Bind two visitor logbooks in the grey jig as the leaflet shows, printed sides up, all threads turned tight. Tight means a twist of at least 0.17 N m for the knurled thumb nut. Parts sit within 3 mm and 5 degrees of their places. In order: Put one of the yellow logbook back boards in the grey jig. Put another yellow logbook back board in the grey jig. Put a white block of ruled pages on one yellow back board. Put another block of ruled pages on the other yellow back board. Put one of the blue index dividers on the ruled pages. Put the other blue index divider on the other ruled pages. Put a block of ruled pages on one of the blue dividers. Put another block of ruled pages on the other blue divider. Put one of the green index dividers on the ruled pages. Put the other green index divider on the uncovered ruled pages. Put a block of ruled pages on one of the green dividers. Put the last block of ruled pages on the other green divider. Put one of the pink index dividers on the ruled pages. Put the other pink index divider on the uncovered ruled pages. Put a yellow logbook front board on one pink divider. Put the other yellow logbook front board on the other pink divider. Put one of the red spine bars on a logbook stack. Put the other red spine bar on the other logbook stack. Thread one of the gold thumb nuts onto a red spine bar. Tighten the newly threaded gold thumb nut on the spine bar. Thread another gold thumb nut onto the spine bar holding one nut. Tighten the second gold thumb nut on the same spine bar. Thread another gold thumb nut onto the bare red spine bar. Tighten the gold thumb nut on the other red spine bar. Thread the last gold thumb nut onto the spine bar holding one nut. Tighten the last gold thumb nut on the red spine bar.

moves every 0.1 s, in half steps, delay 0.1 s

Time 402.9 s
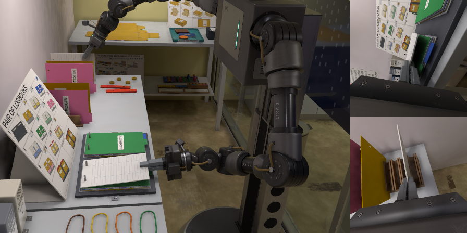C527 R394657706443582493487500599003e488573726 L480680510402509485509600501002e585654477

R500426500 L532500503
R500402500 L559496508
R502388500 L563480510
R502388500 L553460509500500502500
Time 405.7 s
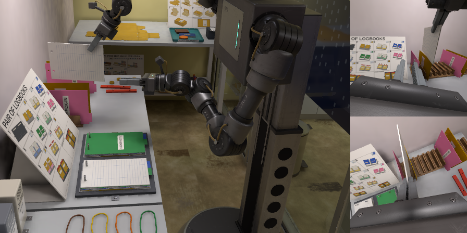C527 R426616597443582502504500600003e471531649 L453631584400501504504510599020e550664538

R518502440 L455482538522502502500e450480519
L445494515
R500500500500500500500 L440500506
L444500505
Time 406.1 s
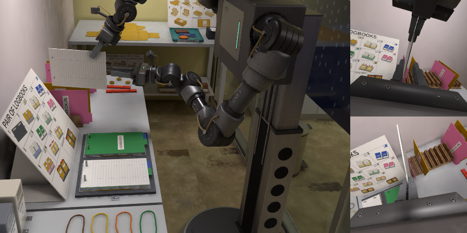C527 R428616589443582503505500600003e473530640 L443629589400500505505500600023e540660541

L460500504
L474500500
hold
L498498498
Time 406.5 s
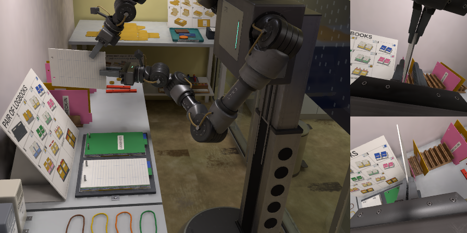C527 R428616590443582503505500600003e473530640 L435629590400500505505500600023e536658541

L500500500
hold
hold
L502500500500500500477
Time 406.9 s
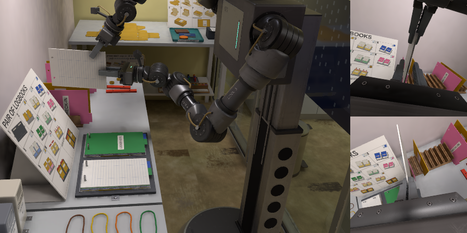C527 R428616590443582503505500600003e473530640 L435629590400500505505500600023e536658541

hold
hold
L500498500
hold
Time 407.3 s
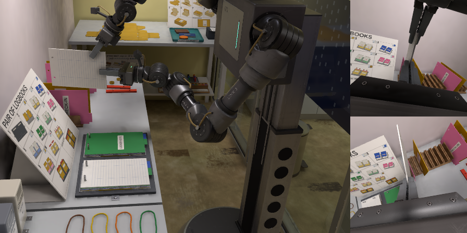C527 R428616590443582503505500600003e473530640 L435629590400500505505500600002e536658541

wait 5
R500500498500500500518
hold
hold
hold
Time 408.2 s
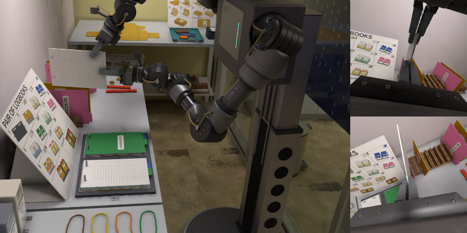C527 R428616590443582503505500600018e473530640 L435629590400500505505500600002e536658541

hold
hold
R508490501
R520472500
R528460499e522464500 L507502493492500499500
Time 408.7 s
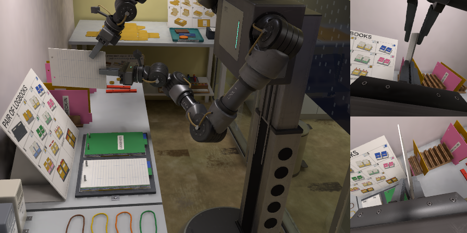C527 R430613590443582503505500600021e474528640 L435629590400500505505500600002e536658541

R532456499e528456497 L520508482476500498500
R526464498 L530514475466498499500
L531514471462498498500
R484506504500496500500 L529516471462498498500e512508475
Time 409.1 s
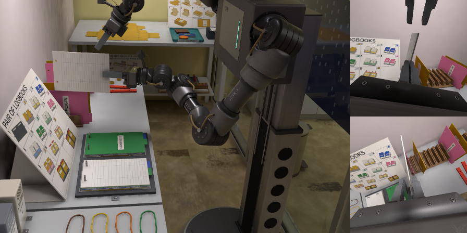C527 R435606589443582503505500600021e478521640 L441632585400503504505522597002e538660536

R447524513500486500500 L528516473464498497500e512508477
R427540519500478500500 L528516473464496497500e514508481
R428554521500474500500 L530516473461496496500
R447564517498480500500 L530516473462498498500
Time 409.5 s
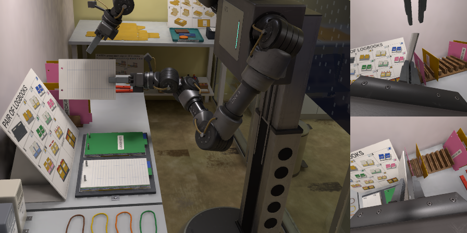C527 R422614592443582496491499600021e472529648 L447635579400506501504548588002e541661532

R467568509498490500500 L532516473462498498500e536516495
R484572502 L531518471462496498500e546520502
R494580501 L530518473464498497500e544518502
R498590500 L528522473462498498500e550518501
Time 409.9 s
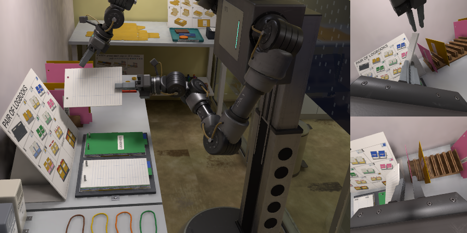C527 R418630593443582493487500599021e467540649 L453639573400509498505570571002e549665531

R500594502 L530528473462498498500e550516495
R500572502e481560494 L534536473462496498500
R502534500 L537542470462498498500
R502506500 L537550468464498497500
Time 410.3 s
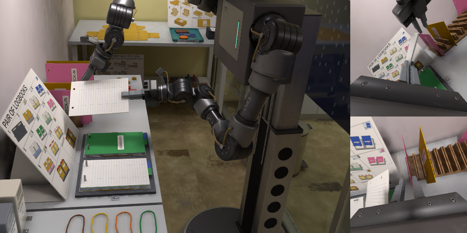C527 R417645594443582492487500599021e463551648 L461648567401510493506589545002e559668527

L537554470464498497500e556510475
L536556472462498498500e563510484
L536560474462498498500e554506481
L534560477462498498500e540502474
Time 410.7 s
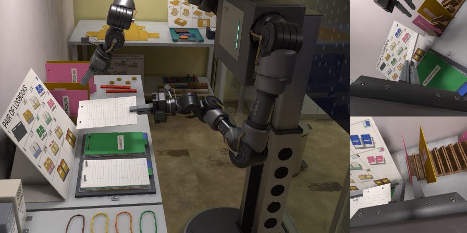C527 R418644594443582492487500599021e463551648 L468659561401510489507597522002e571669522

L532558475462498498500e532500477
L526554479470498499500e524500482
L515546489486498499500
L506532495
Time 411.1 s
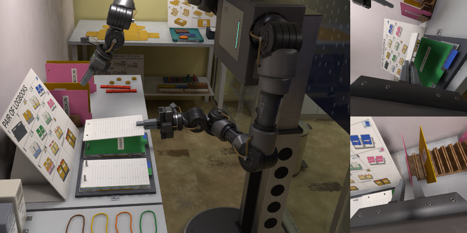C527 R418644594443582492487500599021e463551648 L473671557401508486508600501002e577670518

L502514500
hold
hold
hold
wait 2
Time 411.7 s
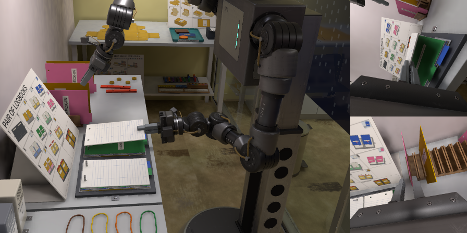C527 R418644594443582492487500599021e463551648 L473672557401509486508600501002e577670518

hold
hold
L500500500
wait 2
R486520497 L500506498
R472542497e489544495 L500512498498500500500
R466550497e486562501 L498514498
R470544497 L498512498
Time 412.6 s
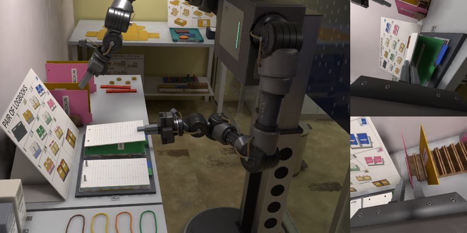C527 R414650593443582493487500599021e461559648 L473674557401508486508600501002e577669518

R478534500 L498508500
R486522499 L500506500
R492512499 L502506500
R498504498500500500480 L504508500
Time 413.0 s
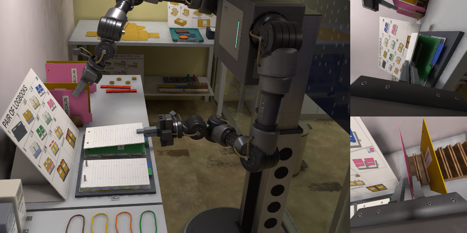C527 R409657593443582492487500599021e461564647 L473676557401508486508600501002e577669518

L502512498
L500512498
L500508500
L500506504
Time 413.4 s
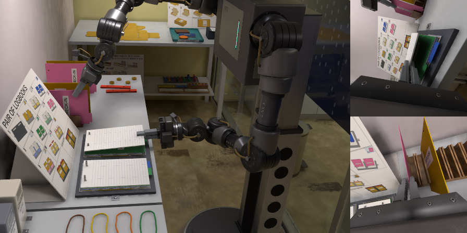C527 R409657593443582492487500599001e461564647 L473678557401508486508600501002e578669518

L498506502500500498500
L498506500
L500506498500500498500
R500500500 L502504500
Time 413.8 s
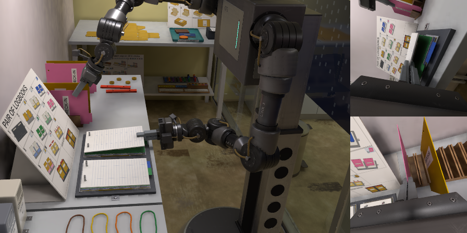C527 R409657593443582492487500599001e461564647 L473680557401509486509600501002e577669518

L502502500
hold
L500500500
hold
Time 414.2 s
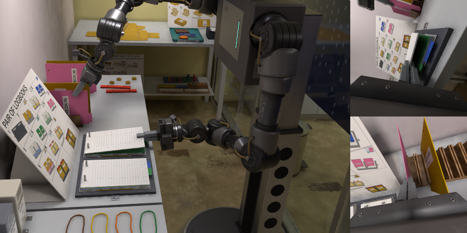C527 R409657593443582492487500599001e461564647 L473680557402510486510600501002e578669518

hold
R500482500 L500500500500500500512
R500462500 L504500502
R500434500 L531500505
R502414500 L557496509
